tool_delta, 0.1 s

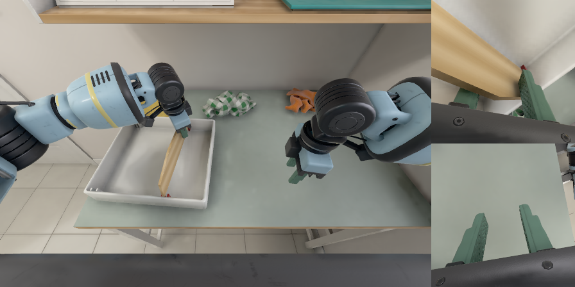R 201 380 205, 0 100 -1, -17 -1 -99, 40. L -119 421 392, -1 98 21, -47 -19 86, 41. Base. Head 0 52. Camera 1279, 0 79 61, 100 0 0

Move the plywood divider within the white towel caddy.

R500500500 L500501501500500501498 B507497500
